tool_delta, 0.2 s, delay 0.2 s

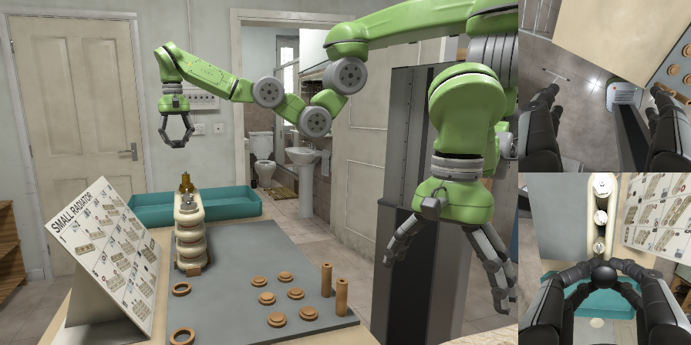R -259 105 943, 1 100 -1, -93 1 -36, 11, tips 19 -14 145, 18 13 145, -18 13 145, -18 -14 145. L 267 247 405, 0 100 0, -64 0 77, 126, tips 18 74 147, 18 -74 147, -18 -74 147, -18 74 147. Base. Camera 458, 0 21 98, 100 2 0

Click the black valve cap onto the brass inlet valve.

R429476566500499500489t499516493i501476488m501478490r501524488 L500500500 B500500500
